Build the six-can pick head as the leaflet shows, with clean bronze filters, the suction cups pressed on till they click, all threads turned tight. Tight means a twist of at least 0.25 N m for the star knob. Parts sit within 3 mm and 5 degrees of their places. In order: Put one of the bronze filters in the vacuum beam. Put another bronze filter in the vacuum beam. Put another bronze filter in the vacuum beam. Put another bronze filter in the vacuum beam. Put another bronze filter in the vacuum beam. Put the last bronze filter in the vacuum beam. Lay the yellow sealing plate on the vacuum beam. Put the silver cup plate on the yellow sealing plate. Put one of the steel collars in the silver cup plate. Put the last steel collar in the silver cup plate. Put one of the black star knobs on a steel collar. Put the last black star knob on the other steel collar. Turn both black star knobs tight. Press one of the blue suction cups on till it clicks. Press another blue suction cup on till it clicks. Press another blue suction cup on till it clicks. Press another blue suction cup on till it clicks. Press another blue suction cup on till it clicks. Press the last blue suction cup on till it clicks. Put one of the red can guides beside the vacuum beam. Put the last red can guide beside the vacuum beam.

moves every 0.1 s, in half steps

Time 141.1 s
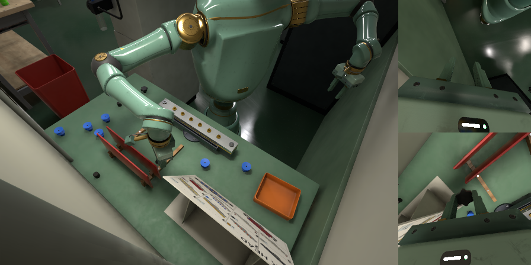C554 R472659335490599496453499588034e426603389 L661660423500600500470500595042e680592492

R602502551502450498500
R604502551502448498500e531526466
R604502551500448498500
R600500550500450498500
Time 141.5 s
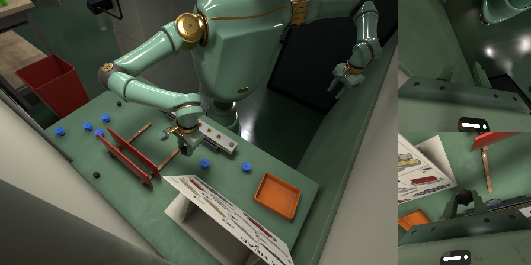C554 R493659345494600493424500565034e432608383 L661660423500600500470500595042e680592492

R603502553500450500500
R603502553498450500500
R600500552498450500500
R600500552496450501500
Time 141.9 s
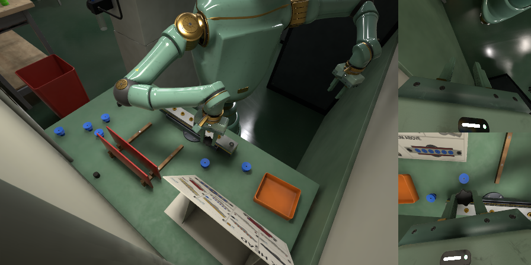C554 R514659356497599490406500534034e445615373 L661660423500600500470500595042e680592492

R598500552496450503500
R596506552496452503500
R587516548498456502500
R565532535498466500500
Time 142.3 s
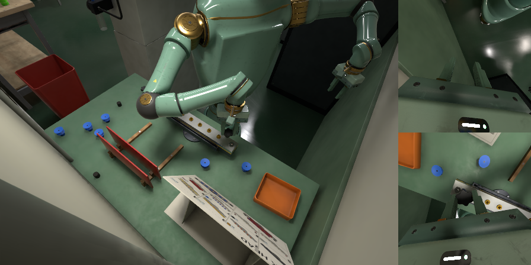C554 R534661367499599486400499500034e464621364 L661660423500600500470500595042e680592492

R543544523498478500500e540554509
R518548513500490498500
R505542505
R500524500
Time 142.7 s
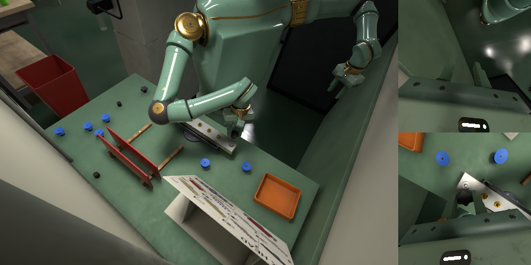C554 R540670370500599486401499490034e469630367 L661660423500600500470500595042e680592492

R500508500
hold
hold
R498500500
R498502498
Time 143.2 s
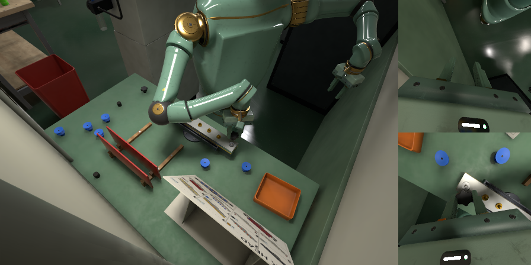C554 R540671370501599486401499490034e469631368 L661660423500600500470500595042e680592492

R497504494502500502500
R497506492504500501500
R497506492504500499500
R497506492504500499500
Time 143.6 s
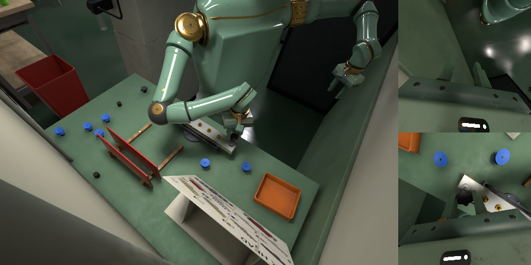C554 R539672368500599488401499490034e468632368 L661660423500600500470500595042e680592492

R497506494504500499500
R499506494504500501500
R499506492504500501500
R499506494
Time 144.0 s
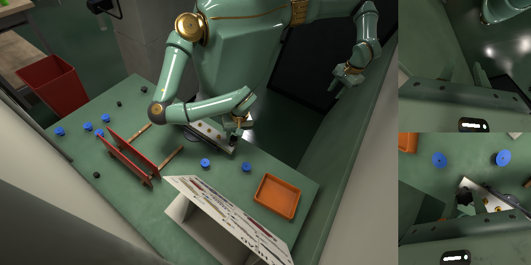C554 R539674367500600491401499490034e468633369 L661660423500600500470500595042e680592492

R498508498
R498510500
R500500500
hold
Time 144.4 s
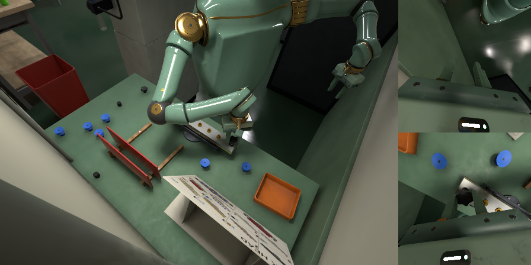C554 R539674367500600491401499490034e468633369 L661660423500600500470500595042e680592492

hold
hold
R498500502
hold
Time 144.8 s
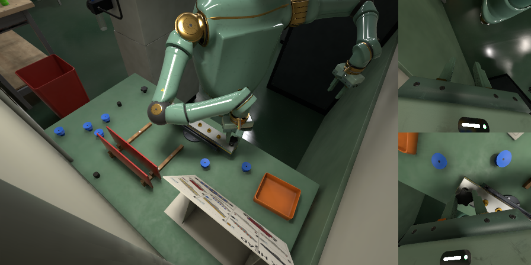C554 R539674367500600491401499490034e468633369 L661660423500600500470500595042e680592492

R498500500500508500500
R498500500500544500500
R498502500500582498500
R500502500500604498500
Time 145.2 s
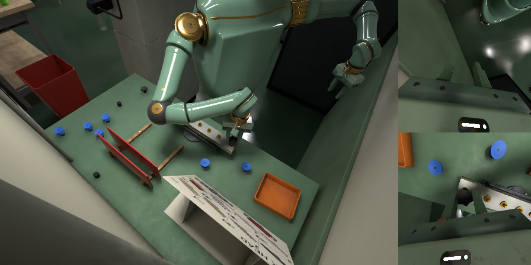C554 R539674367498600491402499519034e468631367 L661660423500600500470500595042e680592492

R500502500502608500500e513478483
R500502500502608500500
R498500500500608500500
R498498502500608498500
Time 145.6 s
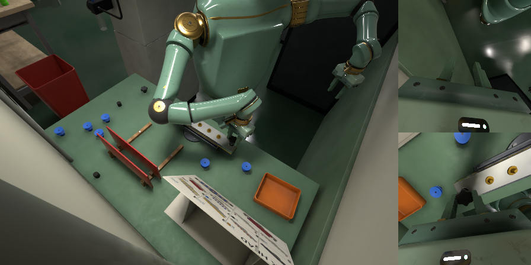C554 R539674367492600496444499583034e471625364 L661660423500600500470500595042e680592492

R500496502500602498500e503480491
R500496500500564500500
hold
R500500500500504500500
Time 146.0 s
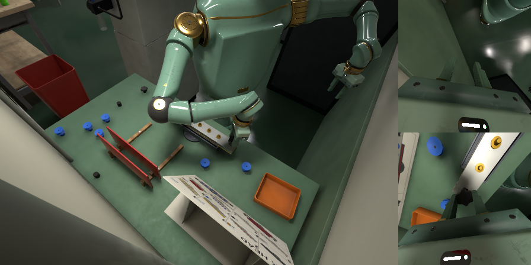C554 R539674367491600500489499599034e471622362 L661660423500600500470500595042e680592492

hold
R500496500500492500500
R500488500500456500500
R500478502500416500500
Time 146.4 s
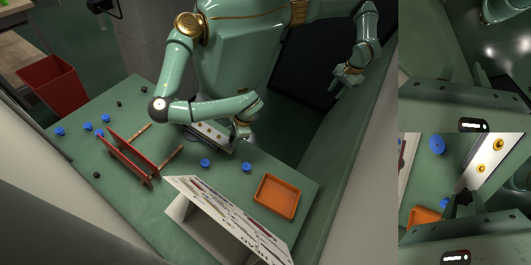C554 R539673366492600499477499597034e471622362 L661660423500600500470500595042e680592492

R499478506500396500500e497510505
R500480510500392502500e497518509
R500490510500392502500e496526513
R502496510500392500500e494530515
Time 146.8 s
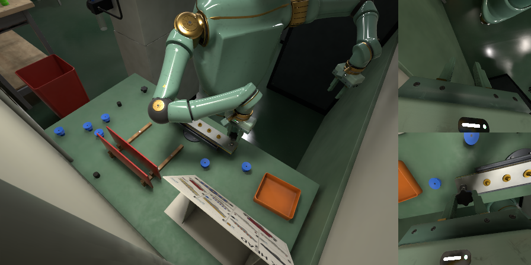C554 R539669368495600494416499554034e470625364 L661660423500600500470500595042e680591492

R502500512500392500500e491534518
R500500512498402500500e493532519
R499500508498436500500
R501500504500476500500
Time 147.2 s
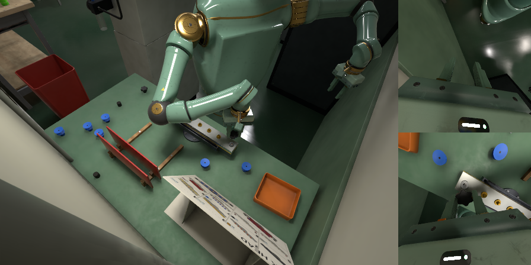C554 R539669370500600491400500492034e469631367 L661660423500600500470500595042e680592492

hold
R500500500
hold
R498502498
